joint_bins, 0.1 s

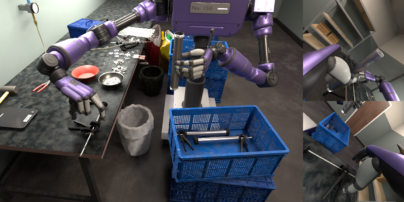R joints 71 49 -49 44 108 -85 -100, 892 -662 853, 25 9 -97, 11 99 12, 143, tips 26 -3 218, 41 166 219, 11 166 219, -17 70 116, -37 69 104. L joints 37 15 -63 128 -19 -55 138, 617 -193 1081, 26 -97 -1, -97 -26 1, 44, tips 27 -47 217, 37 -117 219, 7 -117 219, -21 -116 213, -48 -116 191. Torso joints 403. Camera 1700 -213 1635, -78 -9 -62, -12 99 0

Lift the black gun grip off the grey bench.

127 127 128 127 128 129 127 217 128 128 128 128 128 128 128 128 128 128 128 128 128 128 128 128 128 128 128 128 128 128 44 128 128 128 128 128 128 128 128 128 128 128 128 128 128 128 128
